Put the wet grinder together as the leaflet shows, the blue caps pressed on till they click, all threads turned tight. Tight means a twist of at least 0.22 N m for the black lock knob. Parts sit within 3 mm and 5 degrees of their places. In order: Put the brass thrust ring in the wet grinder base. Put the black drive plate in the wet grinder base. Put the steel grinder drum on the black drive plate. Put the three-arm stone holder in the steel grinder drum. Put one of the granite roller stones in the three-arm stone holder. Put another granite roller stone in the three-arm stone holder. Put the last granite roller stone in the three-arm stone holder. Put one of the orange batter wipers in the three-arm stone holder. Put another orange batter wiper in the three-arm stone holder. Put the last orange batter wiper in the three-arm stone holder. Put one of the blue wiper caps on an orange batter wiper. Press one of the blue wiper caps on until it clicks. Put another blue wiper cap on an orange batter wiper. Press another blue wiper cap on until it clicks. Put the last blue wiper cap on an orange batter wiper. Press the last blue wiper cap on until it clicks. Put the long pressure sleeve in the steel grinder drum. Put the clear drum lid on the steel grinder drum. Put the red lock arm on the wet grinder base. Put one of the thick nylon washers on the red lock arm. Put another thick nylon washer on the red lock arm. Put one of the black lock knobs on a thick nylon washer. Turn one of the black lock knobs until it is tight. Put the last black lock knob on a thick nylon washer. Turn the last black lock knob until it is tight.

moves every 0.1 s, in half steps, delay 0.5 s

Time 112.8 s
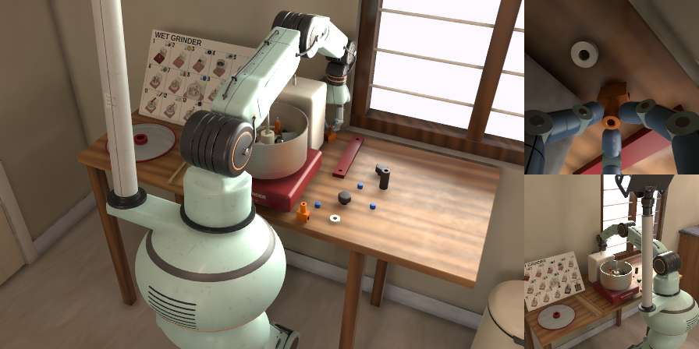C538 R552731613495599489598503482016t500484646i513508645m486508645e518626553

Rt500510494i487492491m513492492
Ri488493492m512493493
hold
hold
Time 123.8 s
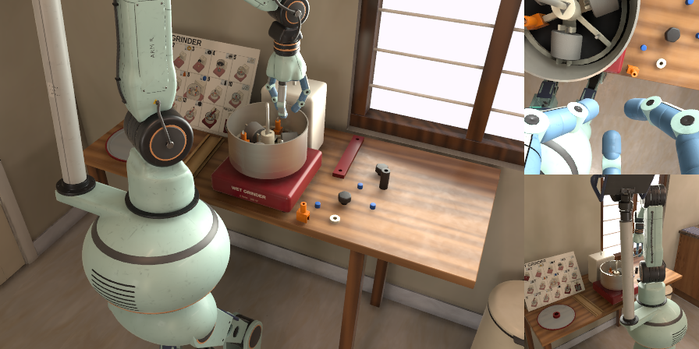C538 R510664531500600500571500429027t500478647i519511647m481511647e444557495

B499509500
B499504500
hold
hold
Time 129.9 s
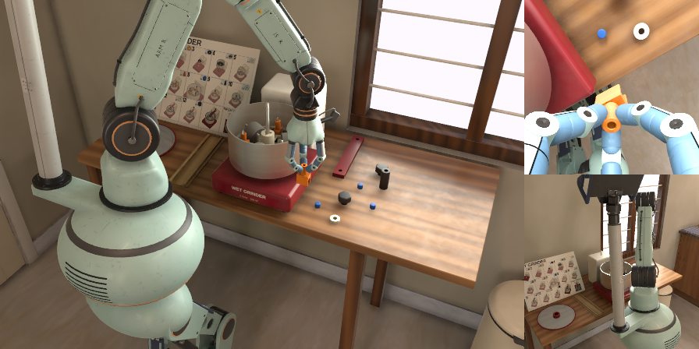C538 R522697518501600499510499400009t500487645i511506646m489506645e467569511

R489468528500428500500
R489472528501430503500
R489474528501430503500
R488478530500430500500
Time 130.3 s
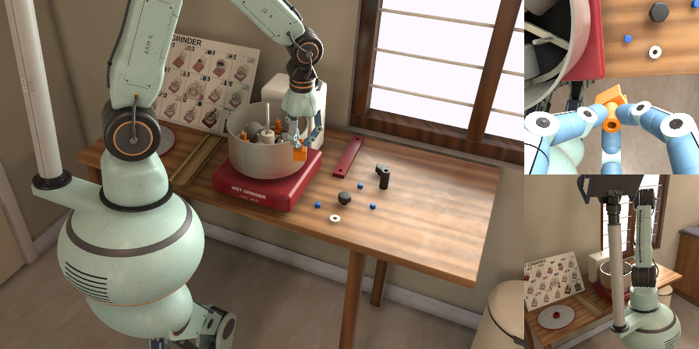C538 R520683524500600500557499418009t500487645i511506646m489506645e456564509

R488480530500430500500
R489478528500430500500
R489478526500430500500
R487482527501430503500
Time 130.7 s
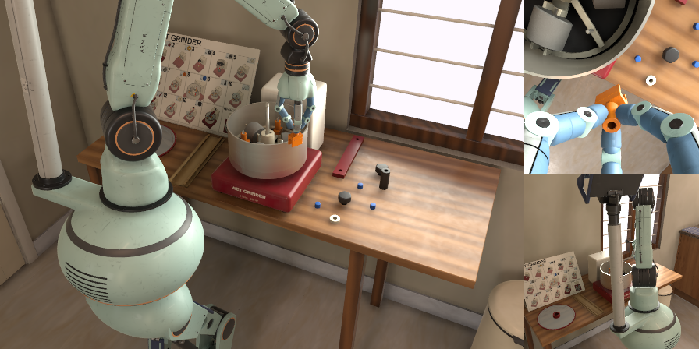C538 R517676530500600500591500459009t500487645i511506646m489506645e450562509

R486484529501430503500
R488486530500428500500
R489490528500430500500
R487500527502430501500
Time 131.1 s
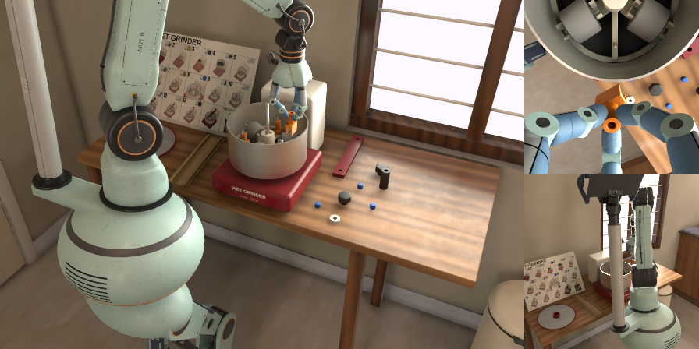C538 R515671536501600499599499512009t500487645i511506646m489506645e446561509

R488514525502436501500
R491542516500458500500
R497566507500480500500
R499566502
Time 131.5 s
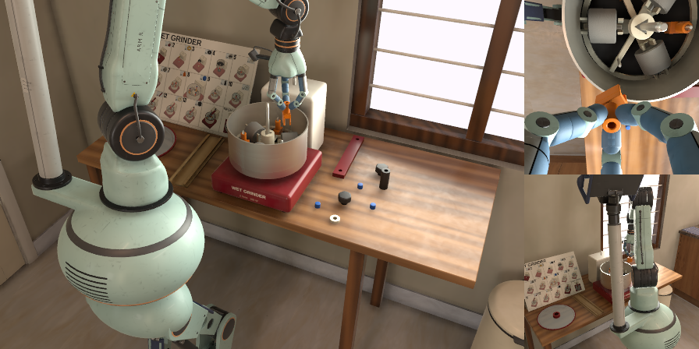C538 R512668543501600499579500562009t500487645i511506646m489506645e444561509

R500548500
R498524499
hold
R500500500
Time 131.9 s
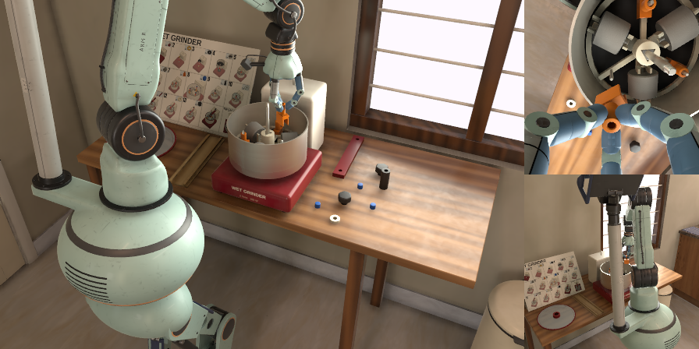C538 R510676547500600500548500588009t500487645i511506646m489506645e448562513

hold
hold
hold
R499510497500496500500
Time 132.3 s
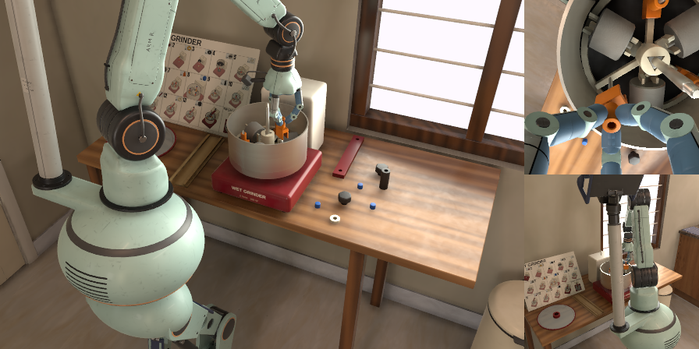C538 R510683547500600500548500588009t500487645i511506646m489506645e451563515

R500522496502492501500
R499530497502494501500
R500532500
R500530500t500508497i489492493
R500530500498500499500
R498532499494500498500
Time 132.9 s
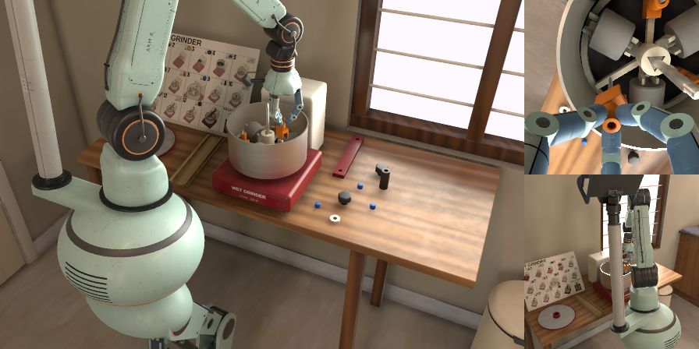C538 R509683547500600500547500588009t500487645i511506646m489506645e451564515

R499534502493500495500
R499534502493500495500
R499530502494500498500
R500526500
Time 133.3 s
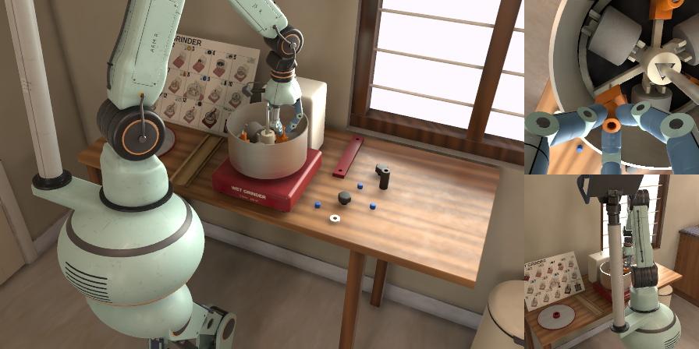C538 R510690547500600501545499590009t500487645i511506646m489506645e455565517

R500522500
R498512499501502498500
hold
R500500500
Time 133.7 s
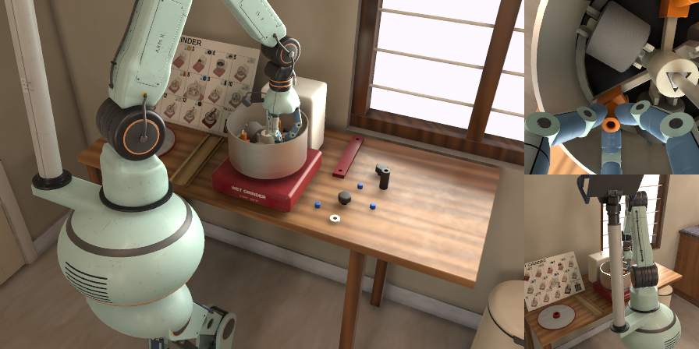C538 R509698547502600496544502590009t500487646i511506645m489506645e459568521

hold
hold
Rt500509495i488494493m511495494
hold
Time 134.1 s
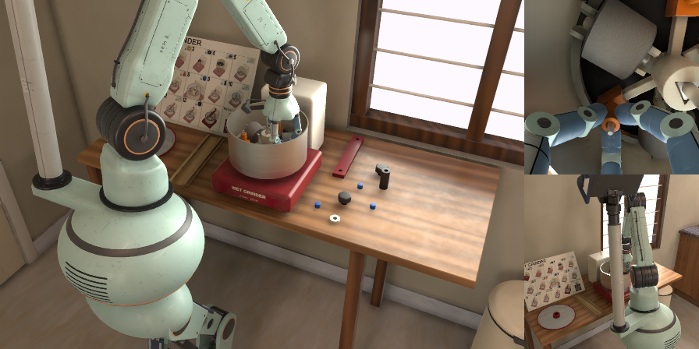C538 R509702547503600495545503589009t500487646i511505645m489506645e461570523

Rt500505498i494497497m506497497
Rt500500501i500499500m500499500
Rt500497500i502500500m498501500
Rt500496500i503501500m497502500
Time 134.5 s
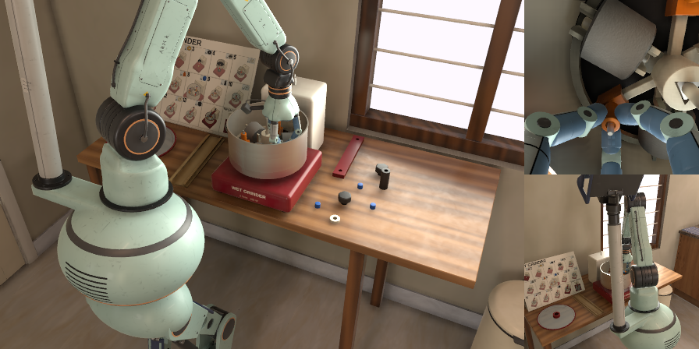C538 R509702547503600495545503589009t500487646i511505645m489506645e461570523

hold
Ri502501500
Rt500499500i502502500
Rt500499500i502502501m499501501
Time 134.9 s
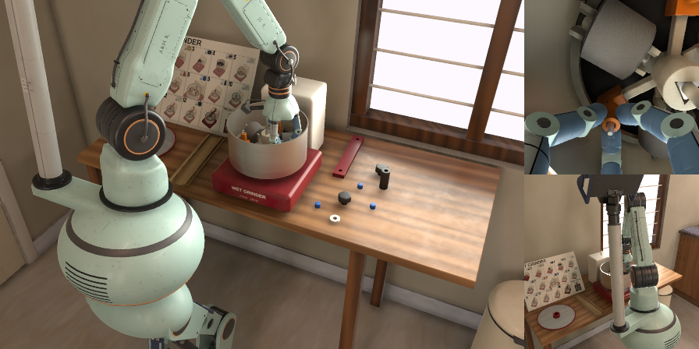C538 R509702547503600495545503589011t500486647i511506646m488506645e461570523

Rt500499500m498501501
Rt500499500
hold
hold
R500466500
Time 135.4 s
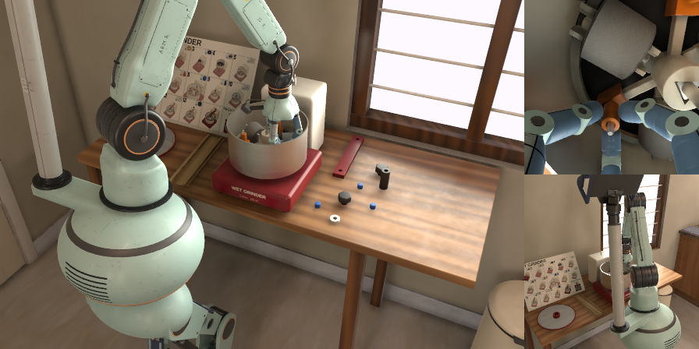C538 R509702547503600495545503589019t500482646i515508646m485508646e461570523

R502432501t500497500i503502500m497502500
R515416495
R534420490499498502500
R563446483
R588476475501498503500
R596504472
